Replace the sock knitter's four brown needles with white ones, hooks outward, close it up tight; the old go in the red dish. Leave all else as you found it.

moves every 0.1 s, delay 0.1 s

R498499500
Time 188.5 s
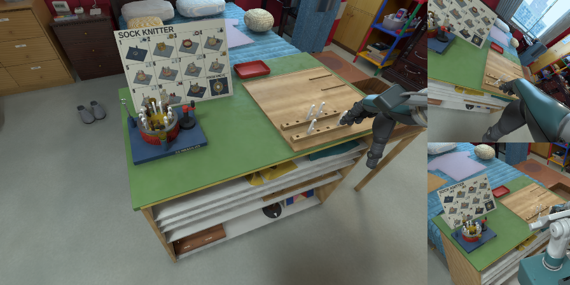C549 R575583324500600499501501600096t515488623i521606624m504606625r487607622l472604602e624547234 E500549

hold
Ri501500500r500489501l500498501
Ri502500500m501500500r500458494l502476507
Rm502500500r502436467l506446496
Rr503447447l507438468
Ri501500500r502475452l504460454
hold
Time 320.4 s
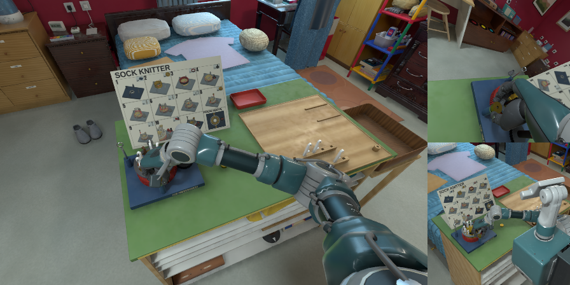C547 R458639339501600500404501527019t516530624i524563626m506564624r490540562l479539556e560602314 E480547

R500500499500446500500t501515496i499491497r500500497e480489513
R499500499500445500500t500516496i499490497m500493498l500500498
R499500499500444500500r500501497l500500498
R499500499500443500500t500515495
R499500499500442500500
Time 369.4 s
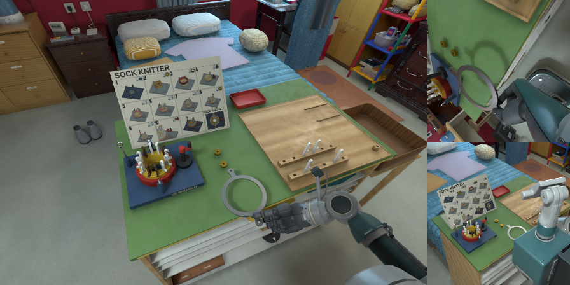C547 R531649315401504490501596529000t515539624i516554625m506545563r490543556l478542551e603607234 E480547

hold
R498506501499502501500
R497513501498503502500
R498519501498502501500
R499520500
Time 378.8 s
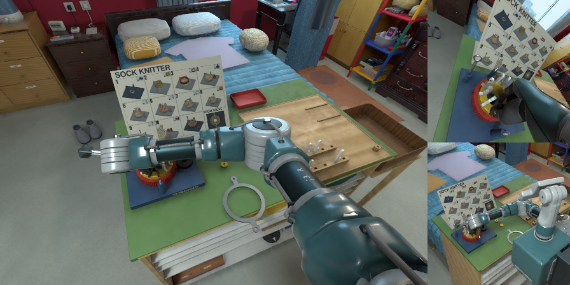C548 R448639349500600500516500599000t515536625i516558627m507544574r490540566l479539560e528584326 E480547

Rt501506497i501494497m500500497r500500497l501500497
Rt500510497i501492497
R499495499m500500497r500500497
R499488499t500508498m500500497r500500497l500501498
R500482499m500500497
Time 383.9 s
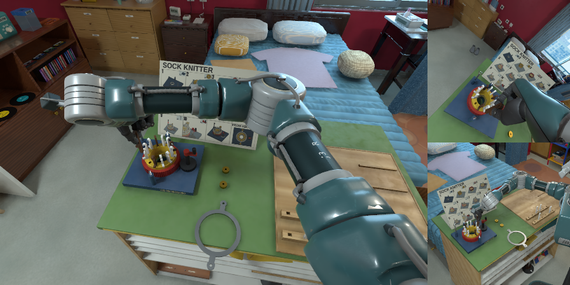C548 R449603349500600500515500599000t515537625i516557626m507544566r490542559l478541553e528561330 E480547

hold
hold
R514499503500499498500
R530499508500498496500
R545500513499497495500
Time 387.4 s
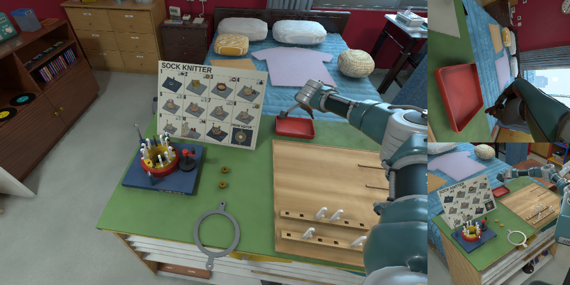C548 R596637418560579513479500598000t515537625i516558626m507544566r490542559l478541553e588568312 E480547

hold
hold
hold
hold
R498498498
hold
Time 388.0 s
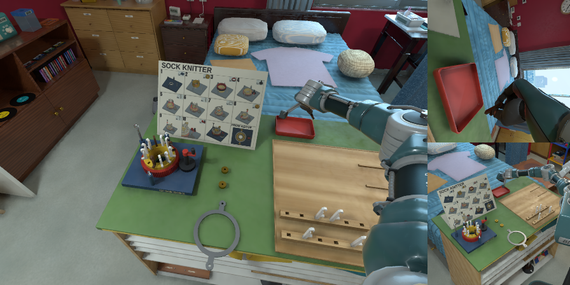C548 R596637418560579513479500598000t515537624i516558626m507544566r490542559l478541553e588568312 E480547

hold
hold
R500508500500499500500
R500518502500498501500e489507506
R499523502
R499521501500499500500
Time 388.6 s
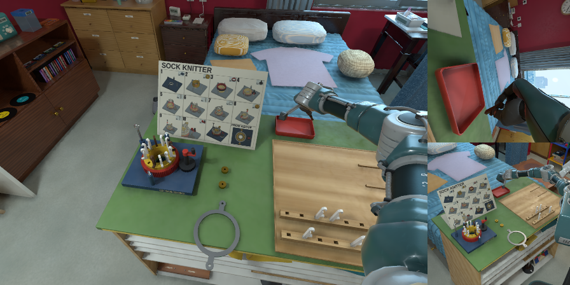C548 R596640419560579514477500597000t515537624i516558626m507544566r490542559l478541553e587570313 E480547

R499519499
R499517499
R497515498
R495513497
R493511496
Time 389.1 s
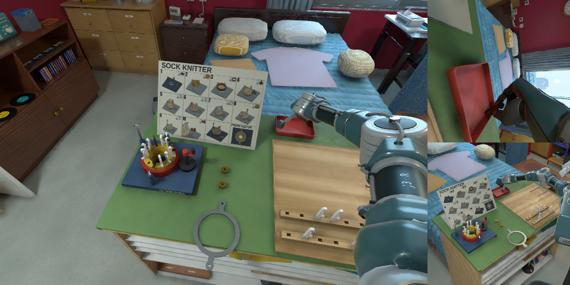C548 R596651420560579514477500597000t515537624i516558626m507544566r490542559l478541553e581575315 E480547

R492509496
R491509496
R492510496
R493511496
R495510497
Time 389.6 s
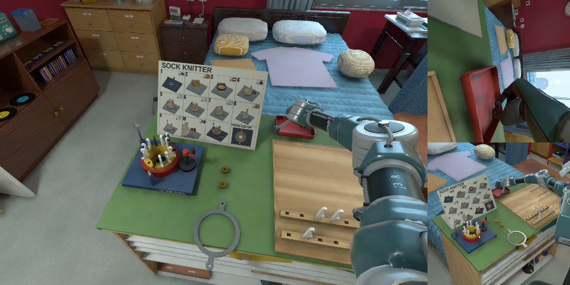C548 R593656419560579514477500597000t515538624i516558626m507544566r490542559l478541553e580578316 E480547

R496506497
hold
hold
hold
hold
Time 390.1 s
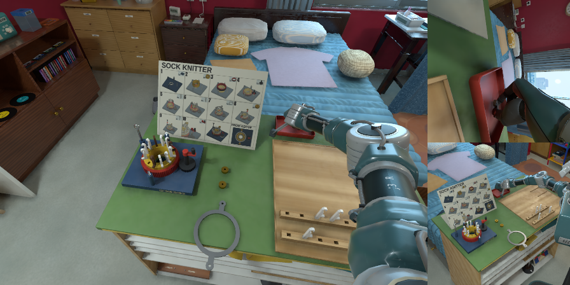C548 R591659419560579514477500597000t515538624i516558626m507544566r490542559l478541553e578579316 E480547

hold
R500498498
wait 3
Rt501503499i501496499
Rt501500500i500499500
Rt500499500i500501500
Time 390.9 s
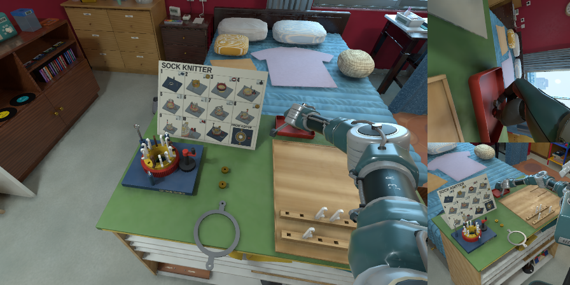C548 R592658419560579514477500597000t515537624i516558626m507544566r490542559l478541553e578579316 E480547

Rt500499500i500502500
Rt500498500i500502500
Rt500497500i500503500
Rt500492500i499507499m500500502r500500502l500500502
Ri499506499m500500505r500499505l501498503
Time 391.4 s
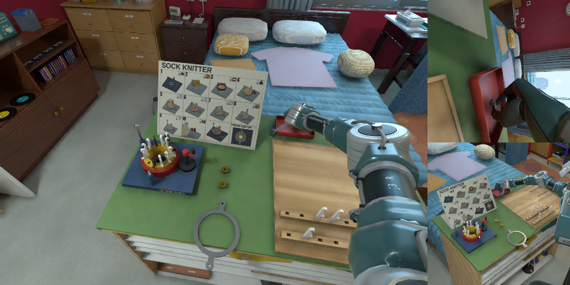C548 R592659419560579514477500597005t515533624i516562626m507544566r490542559l478541554e578579316 E480547

Rt500495500
Ri500501500m499500505r500499504l500499504
R499492498m499499503
R499481497m500500502r500500502l500500502
R500469497m500500502l501500501
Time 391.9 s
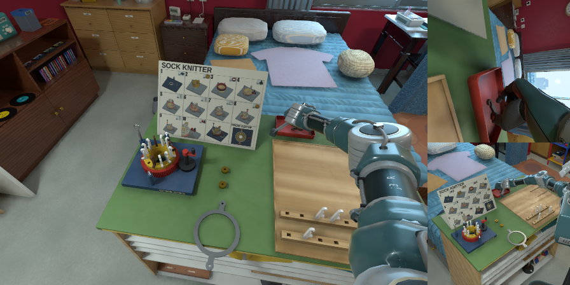C548 R592656419560579514477500597012t515528624i515566626m506543573r490540565l478539559e580578315 E480547

R499461497e514479497
R493459492500500501500
R483462481499499502500
R473471468498499504500
R466481458498499506500
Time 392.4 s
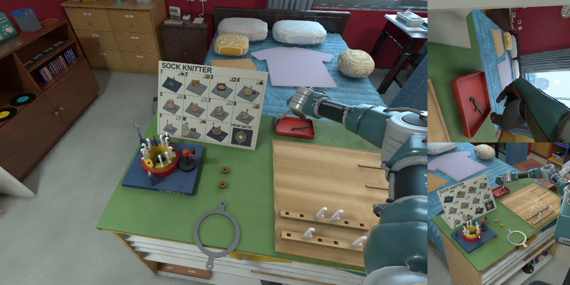C548 R586638412557581514476500597012t515528624i515566625m506543574r490540566l479539559e592567309 E480547

R460489454498499508500
R456493454498499508500
R453493458497499508500e511494489
R449492463497499508500e503494498
R445491471497499507500
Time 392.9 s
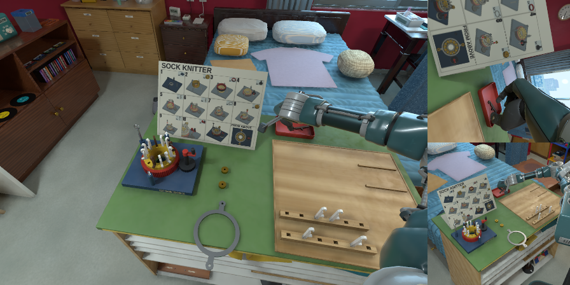C548 R564634392546588513474499596012t515528624i515566625m506543574r490540566l479539559e600564302 E480547

R441492478497499507500
R438491486497498508500
R438491491497498508500
R438491496498499508500
R438491498498499507500e470502524
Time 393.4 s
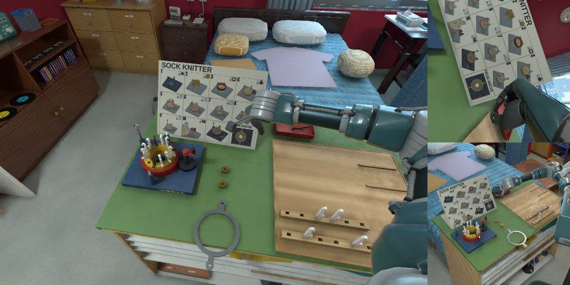C548 R537630386535593510471500596012t515528624i515566625m506543574r490540566l479539559e594564308 E480547

R438491499498499507500e467501524
R438490499497498507500e465501523
R438491498497498508500e464503521
R439491498498499508500e463504519
R439490498498499508500e463502517
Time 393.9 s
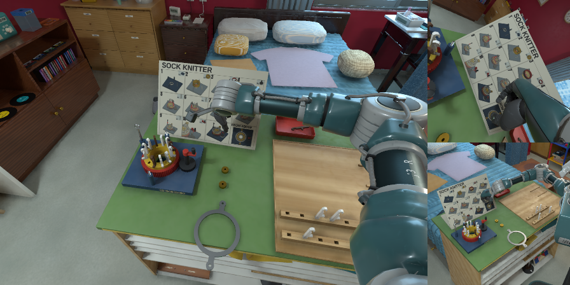C548 R503626386521597507469500595012t515528624i515566625m506543574r490540566l479539559e574566322 E480547

R438491497498499507500
R438490497498498507500
R438491495498498508500
R440491495498498508500
R439491494498499507500e457501507
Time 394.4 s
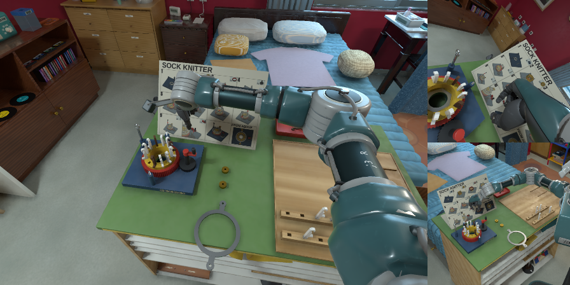C548 R472621384508600503467500594012t515528624i515566625m506543574r490540566l479539559e553568328 E480547

R442496494498499507500e457501505
R447503495498499506500e459504502
R463513496499499504500
R481520497
R495519498
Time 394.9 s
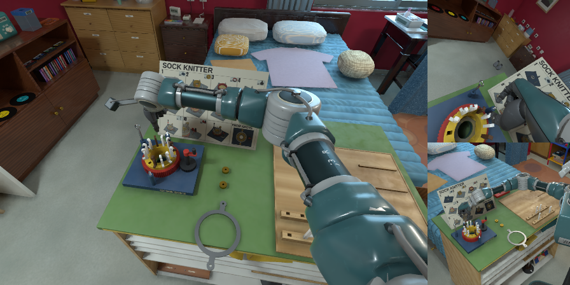C548 R450624383501600500465501594012t515528624i515566625m506543574r490540566l479539559e538569330 E480547

R501511499500500501500
hold
hold
hold
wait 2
R500500499
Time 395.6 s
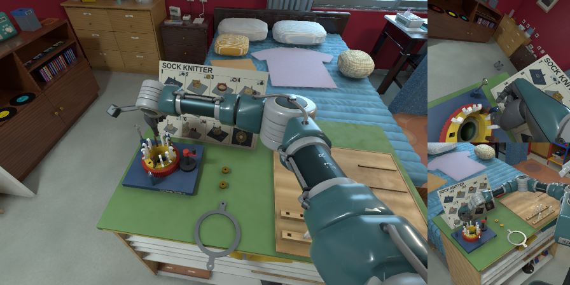C548 R450628383500600500465500594012t515528624i515566625m506543574r490540566l479539559e536572329 E480547

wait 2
R499500499t501503499i500497499
Rt501506499i501494499m500500497r500500498l500501498
Rt500503500i500498500m500501500r501500500l500501500
Rt500504499i500496499m500500498r500500498l500500499
Rt500497501i499503501m500500502r500500502l500500501
hold
Rt500496501l500500501
R499500498i500501500
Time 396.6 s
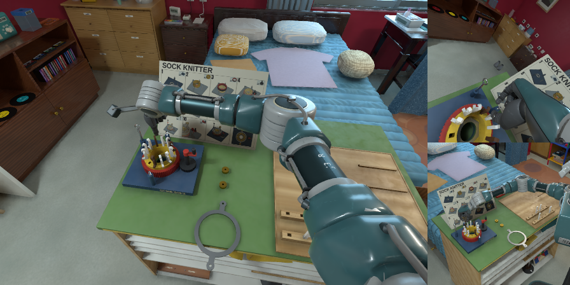C548 R450628383500600500465500594009t515530624i515565626m506543574r490540566l479540559e536572329 E480547

R497507495
R494514492
R494520493
R497520497
R500520499501500499500
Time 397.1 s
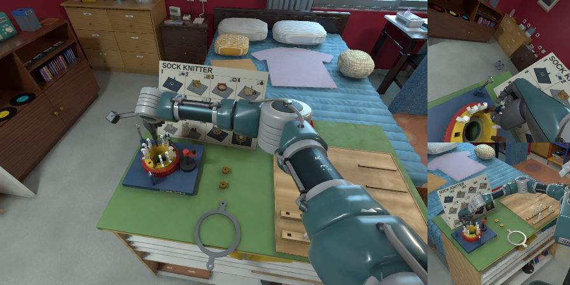C548 R448634381500600500465500594010t515529624i515565625m506543574r490540566l478539559e535576328 E480547

R500519499
R499512498
hold
hold
R500499499
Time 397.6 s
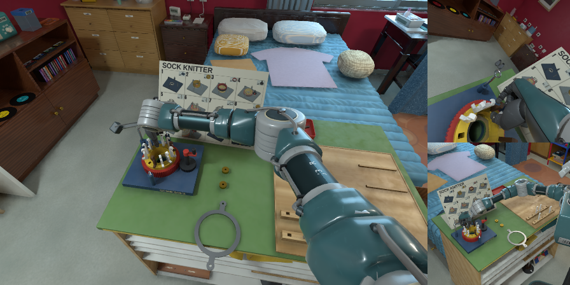C548 R448641381501600500465500594010t515529624i515565625m506543574r490540566l478539559e534579327 E480547

hold
Rt500506500i500495500
hold
Ri500495500
Rt500505500i501494500
Rt500505500i501495500
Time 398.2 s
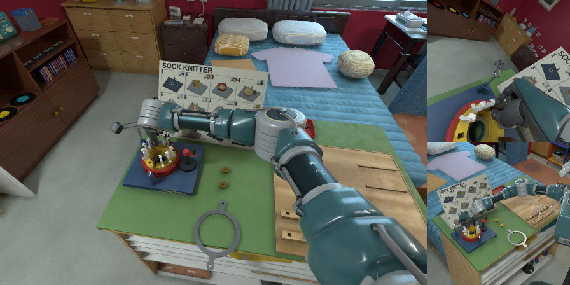C548 R448641381501600500465500594002t515535625i516559626m506543574r490540566l478539559e534579327 E480547

Rt500505500i501494500
Rt500503499i500496499r500500499
Rt500506497i501493497m500500497r500500497l501500498
hold
Rt500509498i501492498m500500497r500500497l501500497
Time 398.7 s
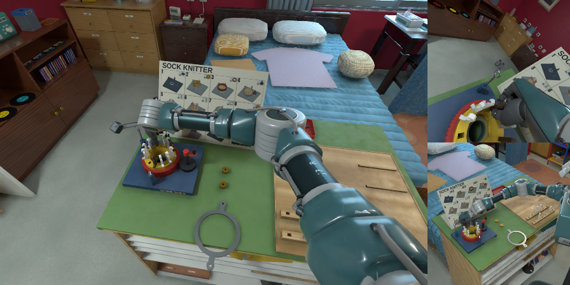C548 R448641381501600500465500594000t515536624i516557625m506544572r490540564l479539558e534579327 E480547

Rt501509498m500500497r500500497
Rm500500497r500500497l500500498
hold
R500499499i501491497m500500497r500501498l500501498
R500492499e500494502
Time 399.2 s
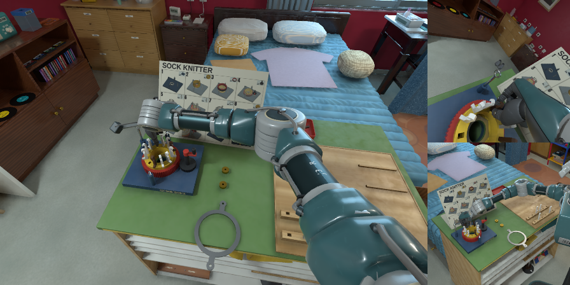C548 R448640381501600500465500594000t515537625i516557626m506544569r490540561l479540555e534579327 E480547

R500485498e501490503
R499480498
R499479498
R500475499
R500471499
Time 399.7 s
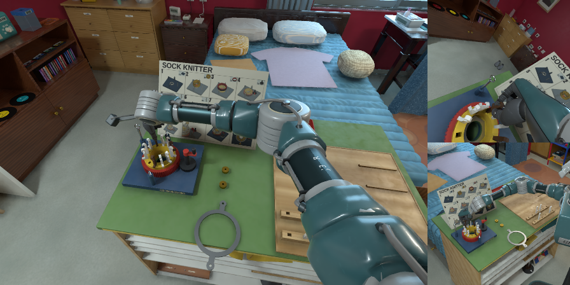C548 R448631381500600500465500594000t515536625i516557626m506544567r490541560l479540554e535573329 E480547

R500471499
R499476498
R499484499
hold
hold
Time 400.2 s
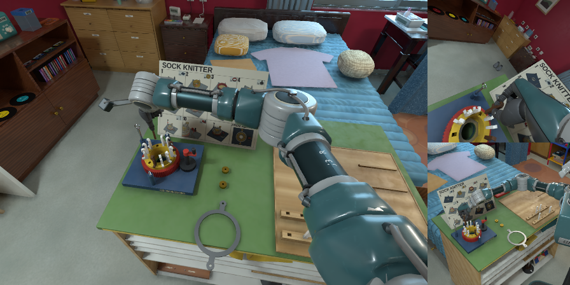C548 R448621381500600500465500594000t515536625i516557626m506544567r490541560l479540554e536569330 E480547

hold
R504486498
R510472497e512483502
R526467497501500498500
R542474496502501495500
R554482496502502493500
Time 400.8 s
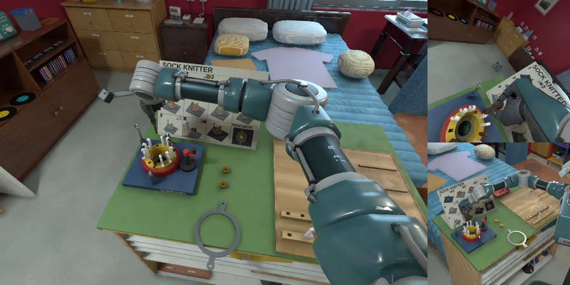C548 R455612381502600501465500594000t515536625i516557626m506544567r490541560l479540554e545563330 E480547

R557485496502502493500
R558489497502501493500
R558491499502501493500e544492489
R558494502502501493500e542493487
R558497505502501493500e538495486
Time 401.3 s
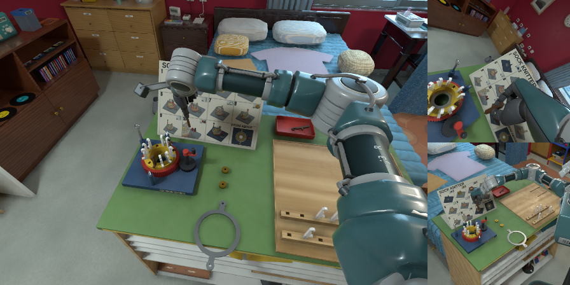C548 R481606380512599505467499594000t515536625i516557626m506544567r490541560l479540554e562560327 E480547

R558502508502502493500e537498484
R557505510502502493500e535497483
R556507512502502492500
R556507514502501492500
R556508514502501493500
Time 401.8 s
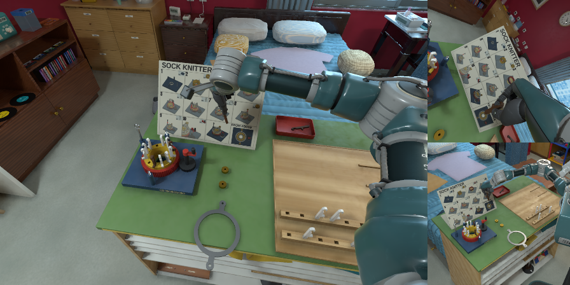C548 R513607385526596508470500595000t515536625i516557626m506544567r490541560l479540554e583558317 E480547

R557509514502501493500
R556510515502502493500
R555511516503502493500e518502485
R554513517503502493500e516501486
R553514518502501493500t502508498r500501499l500500499e513502488
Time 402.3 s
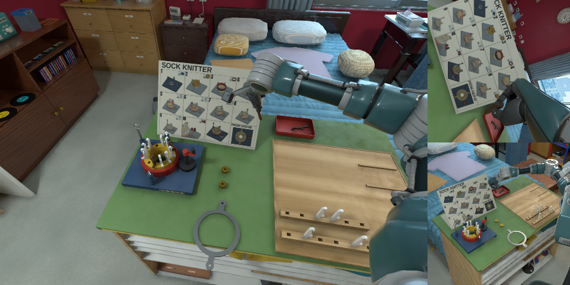C548 R539612393536593510472500596000t515536625i516557626m506544567r490541560l479540554e592560310 E480547

R552516519502501493500e508503493
R552517521502501493500
R550519522503501493500
R549520523503502493500
R548522523503502493500
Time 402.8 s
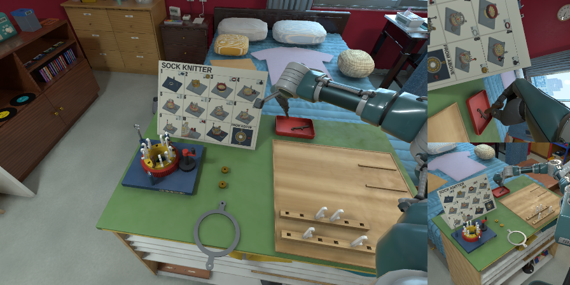C548 R566620403547587512474500597000t516536625i516556626m506544567r490542559l479540553e596561306 E480547

R547523525502501493500
R543524525502501493500
R539523524502501494500e482512513
R530519519502501495500e481510514
R522513514502500496500
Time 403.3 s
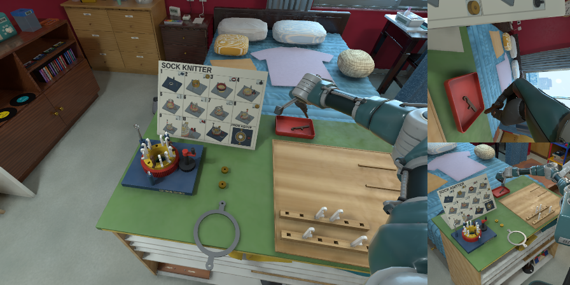C548 R592633417558581513477501597000t516536625i516556626m506544567r490542559l479540553e589567311 E480547

R510506506
R503502501501500499500
hold
hold
hold
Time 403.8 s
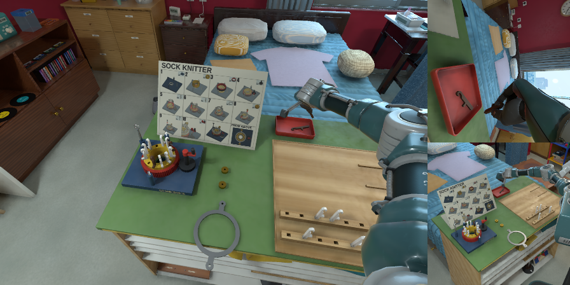C548 R596636420560579514477500597000t516536625i516556626m506544567r490542559l479540553e587568313 E480547

R499499498
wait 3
R498509498
R498518497
R498524498
R500521498
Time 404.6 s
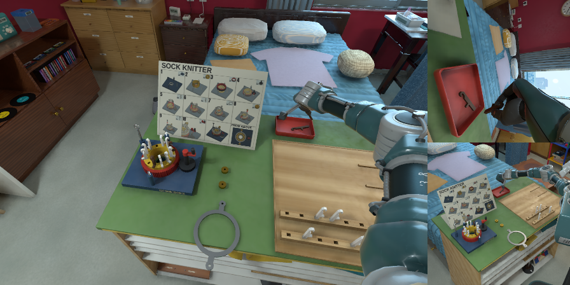C548 R596640420560579514477500597000t516536625i516556626m506544567r490542559l479540553e586570313 E480547

R499519498
R499517497
R497515498
R495514497
R493511497
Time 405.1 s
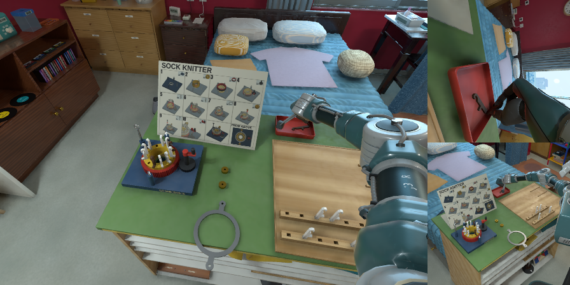C548 R596651420560579514477500597000t516536625i516556626m506544567r490542559l479540553e581576315 E480547

R492510496
R491509496
R493510496
R493510496
R494510497
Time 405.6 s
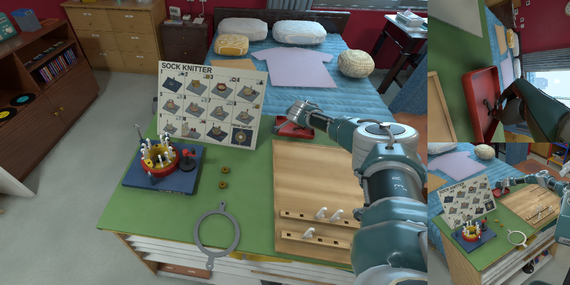C548 R592657419560579514477500597000t516536625i516556626m506544567r490542559l479540553e579579315 E480547

R496506498500500501500
hold
hold
hold
hold
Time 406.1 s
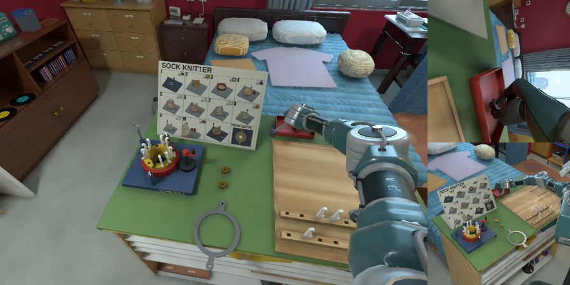C548 R591659419559579514477500597000t516536625i516556626m506544567r490542559l479540553e578580315 E480547

Rt499508498
R500498497
hold
hold
hold
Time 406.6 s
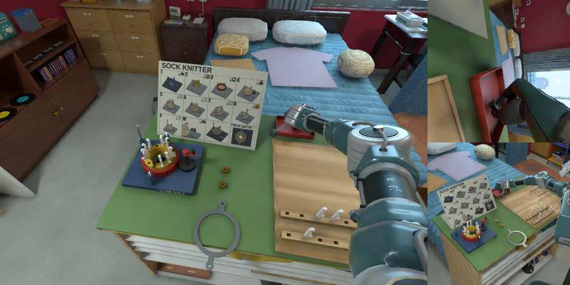C548 R592659418559579514477500597000t515537625i516556626m506544567r490542559l479540553e579580315 E480547

hold
hold
Rt501506498i501494498
Rt500502499i500498499
Rt500499500i500501500
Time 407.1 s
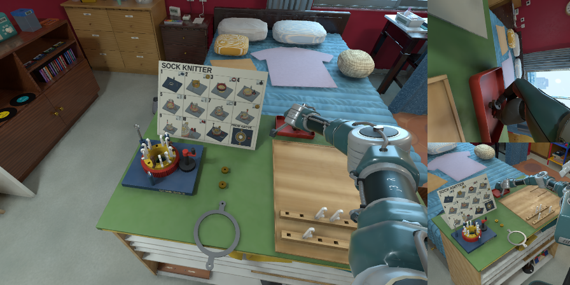C548 R592659418559579514477500597000t515537625i516556626m506544567r490542559l479540553e579580315 E480547

Rt500499500i500501500
Rt500498500i500502500
Rt500498500i500503500
Rt500495500i499505500m500500501r500500501l500500501
Rt500493500i499508500m500500502r500500502l500500503
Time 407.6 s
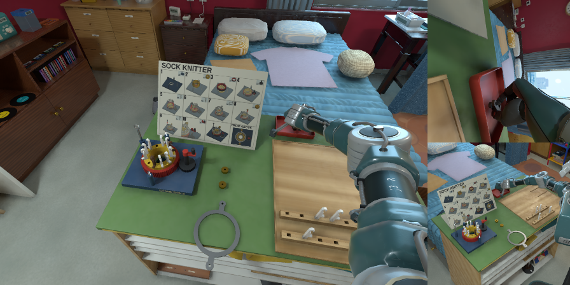C548 R591659418559579514477500597003t515534625i516559626m506544567r490542559l479540553e579580315 E480547

hold
Rm500500502r500500502l500500503
Rm500500502r500500502
Rt501500499m500500502l500500502
Ri500500499m500500502r499500502
Rm500500502
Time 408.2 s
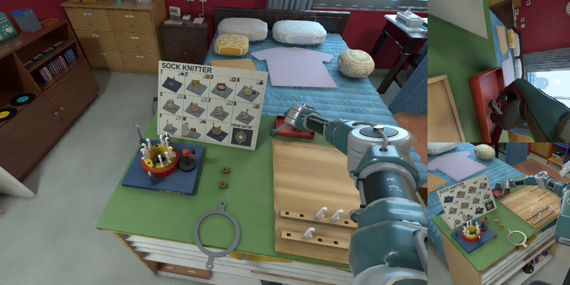C548 R592659418559579514477500597012t515528624i515566625m507544571r490542563l478540558e579580315 E480547

R499497498m500500502r500500502
R499487498m500500502l500499501
R499475498m500500502r500499501e509485499
R499464498r500499501l501499501
R498458497
R492453494500497501500r500499501
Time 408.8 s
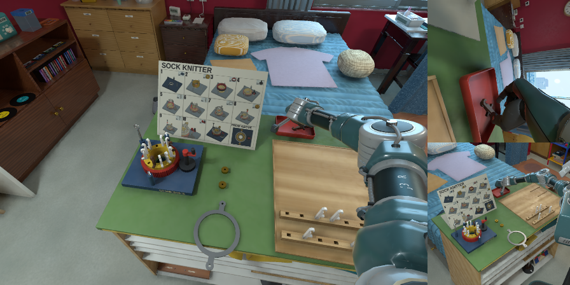C548 R591649418559579514477500597012t515528624i515566625m507543574r490541565l478539559e584573314 E480547

R484450490499492503500
R475450485498486505500
R467451482498482506500
R462454480497480507500
R460455480496480507500e515483487
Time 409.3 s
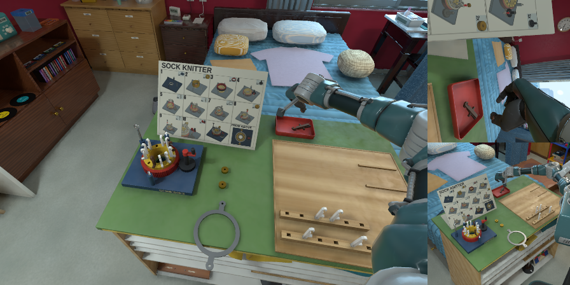C548 R580625413550583524458500591012t515528624i515566625m507544574r490540566l479539559e597562305 E480547

R458458479495480507500e511483490
R454463477495479506500
R450471475495479506500
R447479475494479506500
R446488474493480506500
